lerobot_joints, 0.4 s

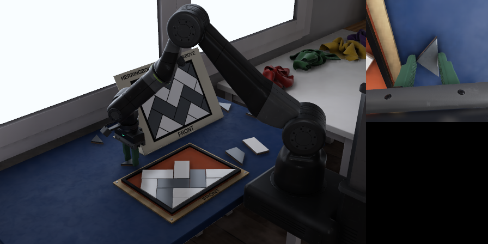R joints -30 57 76 0 47 -58, 577 229 19, 0 0 -100, 100 -2 0, 34. Torso joints 492. Base. Camera -539 1053 903, 63 -61 -47, -70 -72 -1
{"j1.pos": -30.5, "j2.pos": 57.2, "j3.pos": 76.3, "j4.pos": -0.1, "j5.pos": 46.8, "j6.pos": -58.1, "grip.pos": 31, "t1.pos": 492.1, "forward.pos": 0.0, "left.pos": 0.0, "turn_left.pos": 0.0}

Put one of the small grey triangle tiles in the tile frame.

{"j1.pos": -30.4, "j2.pos": 55.3, "j3.pos": 76.5, "j4.pos": -0.1, "j5.pos": 48.4, "j6.pos": -58.2, "grip.pos": 27, "t1.pos": 492.1, "forward.pos": -0.1, "left.pos": 0.0, "turn_left.pos": 0.0}
